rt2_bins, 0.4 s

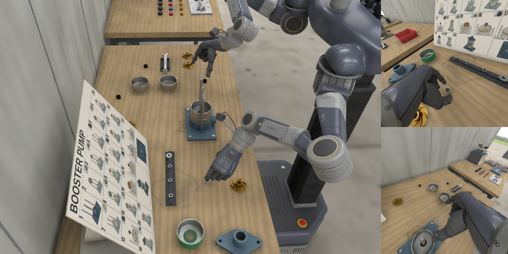R 459 -69 243, 34 18 -92, 46 -89 0, 62, tips 15 -6 125, 15 98 126, 7 43 74, -10 40 65, -22 39 58. L 451 289 46, 34 -20 -92, -50 -87 0, 18, tips 15 -23 124, 15 -70 125, 7 -43 74, -10 -41 65, -21 -39 60. Base. Camera 586 985 959, -6 -71 -70, -100 7 2

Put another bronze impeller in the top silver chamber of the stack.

0 131 54 118 127 128 118 152 128 140 127 128 116 127 128 128 128 128 128 128 128 128 128 128 128 128 128 128 128 206 128 128 128 128 128 128 128 128 128 128 128 128 128 128 128 128 128 128
